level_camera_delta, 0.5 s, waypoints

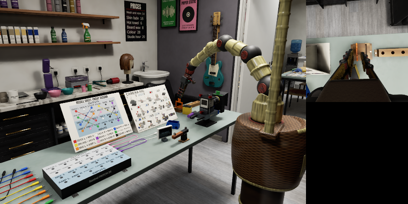R 244 476 1937, -27 94 21, 72 5 70, 24. Base. Camera 629, 0 27 96, 100 1 0

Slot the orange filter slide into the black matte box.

R490532507 B500500500
